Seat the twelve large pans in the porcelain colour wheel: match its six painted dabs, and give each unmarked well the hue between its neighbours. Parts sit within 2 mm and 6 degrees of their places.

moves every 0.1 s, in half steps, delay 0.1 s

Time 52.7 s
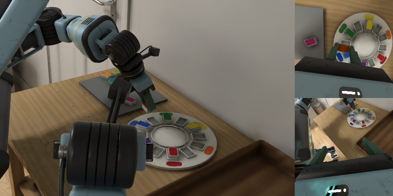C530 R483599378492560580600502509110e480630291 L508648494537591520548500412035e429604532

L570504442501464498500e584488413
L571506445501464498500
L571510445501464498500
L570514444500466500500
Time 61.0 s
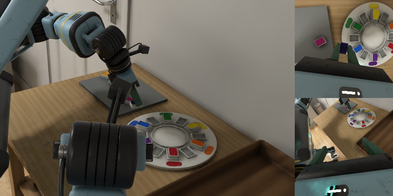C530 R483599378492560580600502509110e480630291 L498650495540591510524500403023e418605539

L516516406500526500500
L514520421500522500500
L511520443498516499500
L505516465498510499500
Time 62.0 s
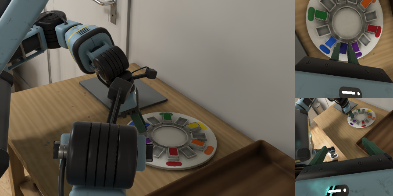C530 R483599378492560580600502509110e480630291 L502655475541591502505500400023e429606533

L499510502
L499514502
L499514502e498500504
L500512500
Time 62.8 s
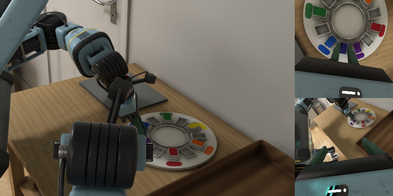C530 R483599378492560580600502509110e480630291 L501659475541591503505500400023e429607533

hold
L500500500501500498510
L500500500501500498507
hold
hold
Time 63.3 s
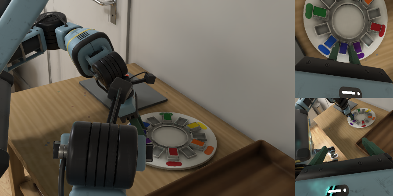C530 R483599378492560580600502509110e480630291 L501659475542591503505501400030e429608533

L500498500
L500486500
L499474502
L494470519500506500500
L486472540498510499500
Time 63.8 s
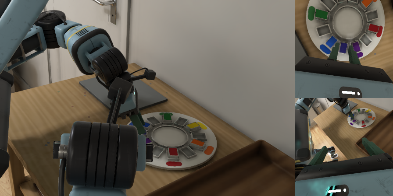C530 R483599378492560580600502509110e480630291 L501655476542591503504501400030e429606533

L476476562498514499500
L471478577500518500500
L469480587500520500500e417504537
L467486591500520500500
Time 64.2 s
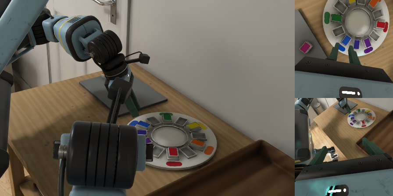C530 R483599378492560580600502509110e480630291 L496650490542591497493500400030e416607540

L466490594501520498500
L466494594501520498500
L466496594500520500500
L466496594500520500500
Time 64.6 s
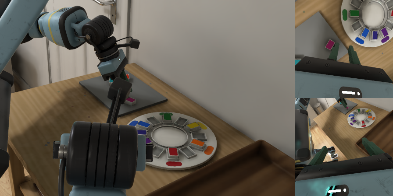C530 R483599378492560580600502509110e480630291 L488648511542590490477500403030e398611547

L466500594500522500500
L466502594501522498500
L464504593501520498500
L464506593500520500500
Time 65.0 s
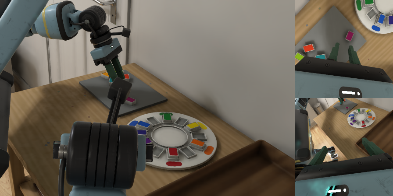C530 R483599378492560580600502509110e480630291 L481647532541590483462500407030e385615549

L466508594500520500500
L467512592500520500500
L469514583501520498500
L473516569501516498500e497498501
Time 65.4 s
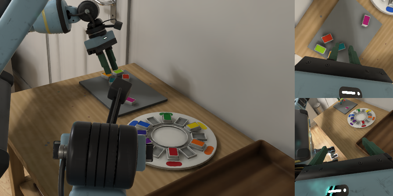C530 R483599378492560580600502509110e480630291 L473649552538589477448500414030e379616549

L480516553500512500500e499498502
L489514534502508501500e504500502
L495510515502504501500e504502502
Le502500501
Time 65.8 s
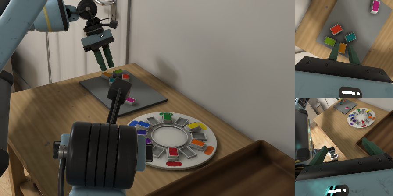C530 R483599378492560580600502509110e480630291 L469653563536589474441500419030e379617549

hold
hold
L500510500
L499520502
L499524502
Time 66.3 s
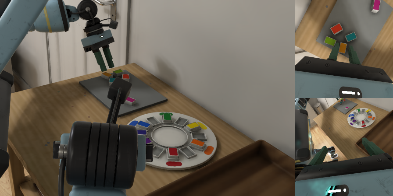C530 R483599378492560580600502509110e480630291 L469654563536589474441500419030e379617549

L500522500
L500516500
L500508500
hold
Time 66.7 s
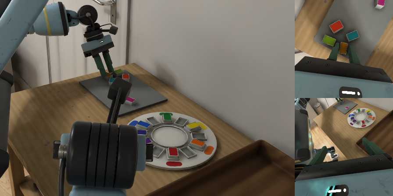C530 R483599378492560580600502509110e480630291 L469658563536589474441500419030e378618549

hold
L500500500500502500489
hold
L500500500500500500500
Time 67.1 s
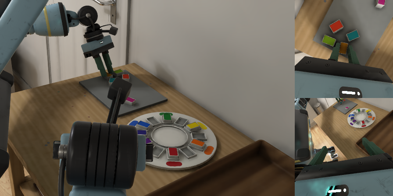C530 R483599378492560580600502509110e480630291 L469659563536589473441500420023e378618549

hold
hold
L500500500500500500495
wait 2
L500486500
L503472497
L515470482500496500500
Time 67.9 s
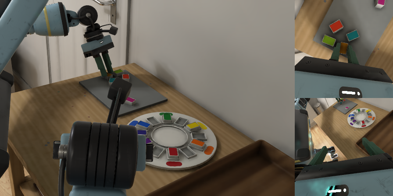C530 R483599378492560580600502509110e480630291 L469657563536589473441500419023e378618549

L532474464500490500500
L549476445500488500500
L560478431500486500500e535486501
L568484423500482500500e542484499
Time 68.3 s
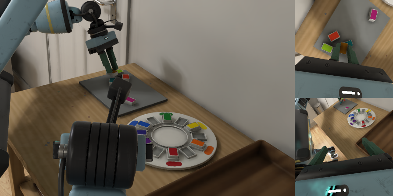C530 R483599378492560580600502509110e480630291 L476651556538589476446500416023e382616549

L570488420498480499500e547486497
L571492418498482499500e554488496
L572492419500482500500e564486490
L573494417500482500500e569486483
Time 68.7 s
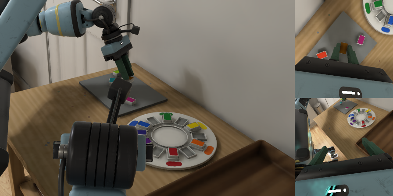C530 R483599378492560580600502509110e480630291 L491649538541589481458500409023e393613548

L573496417501482498500e570484481
L572500419501482498500e573480476
L571500418500482500500e580484470
L571502418500480500500e583486463
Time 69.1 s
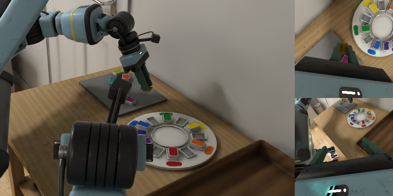C530 R483599378492560580600502509110e480630291 L507648520543589487471500404023e409609544

L572506419498480499500e584486457
L572506419498482499500
L571508418500482500500
L570512420501482498500
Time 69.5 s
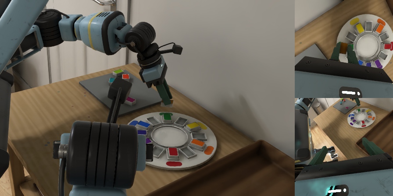C530 R483599378492560580600502509110e480630291 L523649501544589493485499401023e427606534

L569512422501482498500
L563514430500484500500
L552516438500486500500
L539514454501488498500
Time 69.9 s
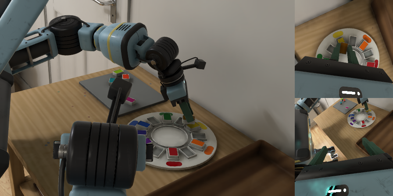C530 R483599378492560580600502509110e480630291 L538652484544590499499500400023e444606519

L527510470501492498500
L513506486
hold
hold
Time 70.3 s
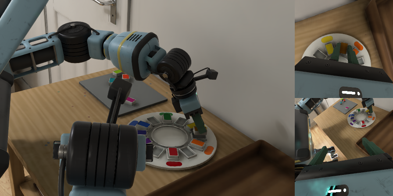C530 R483599378492560580600502509110e480630291 L544654477545589502505500400023e451607511

hold
L499506502
L497514501
L497516501
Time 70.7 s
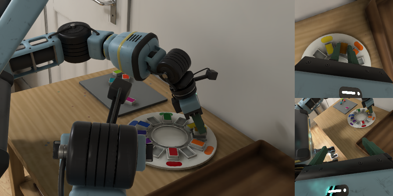C530 R483599378492560580600502509110e480630291 L544655477545589502505500400023e451607511

L499514502
L500512500
L500508500
L500504500
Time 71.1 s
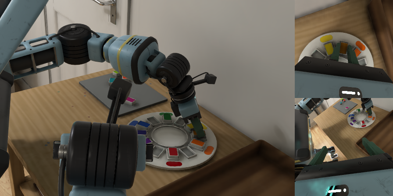C530 R483599378492560580600502509110e480630291 L544658477545589502505500400023e451609512

hold
hold
L500502500500500500510
L500502500500500500507
hold
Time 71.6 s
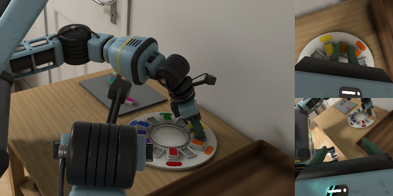C530 R483599378492560580600502509110e480630291 L544659477545589502505500400024e451609512

hold
L500492500e498488499
L500478500
L494470508
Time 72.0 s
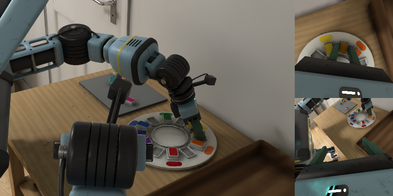C530 R483599378492560580600502509110e480630291 L544658477545589502505500400030e450608512

L481472527
L466474550500500500503
L453476569499498502500
L446480581499498502504
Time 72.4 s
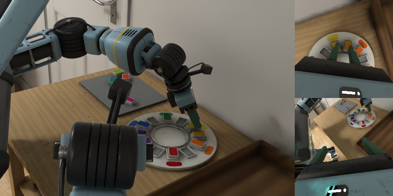C530 R484599378492560580600502509110e480630291 L540652483545589502505500400030e446605517

L440484587500498500500
L440488589500498500500
L439490591e427498554
L439494591500498500504
